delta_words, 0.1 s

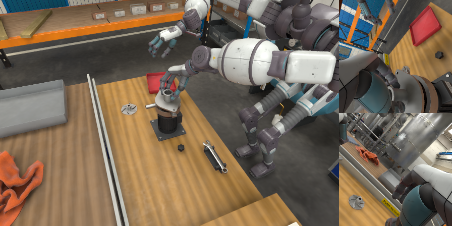R -48 571 1077, -44 89 -9, -75 -42 -51, 46, tips 21 25 153, 30 91 154, 5 91 155. L 9 606 777, -38 88 -26, 56 0 -83, 29, tips 23 -32 153, 30 -81 155, 5 -82 155. Base. Camera 1528, 1 68 73, 100 -2 0

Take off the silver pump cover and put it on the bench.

R right 1 up 1 tipaway 0 open 1t500500500i500500500m500499500 L left 8 up 31 near 26 tipaway 0 close 15t502467489i499524492m500512496 B500500500
